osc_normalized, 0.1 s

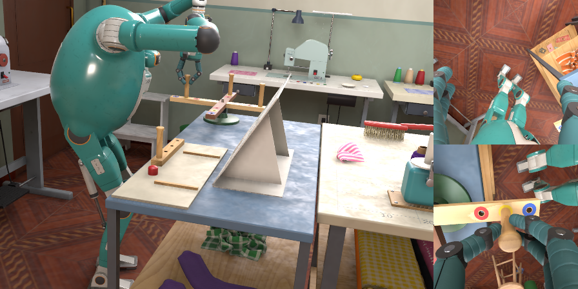R 314 -43 970, -6 3 -100, -96 28 6, 7, tips 0 -12 144, 12 12 146, -12 12 146. L 353 328 1076, 0 1 -100, 59 -81 -1, 126, tips 0 75 145, 12 -74 147, -12 -74 147. Base. Camera 280 -1950 1325, 9 95 -31, 100 -7 7

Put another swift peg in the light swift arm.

[0.000, 0.002, -0.002, 0.000, 0.000, 0.000, 1.00, 0.000, 0.000, 0.000, 0.000, 0.000, 0.000, 0.000, 0.000, 0.000, 0.000, 0.000, 0.000, 0.000, 0.000, 0.000, -1.00, 0.000, 0.000, 0.000, 0.000, 0.000, 0.000, 0.000, 0.000, 0.000, 0.000, 0.000, 0.000]
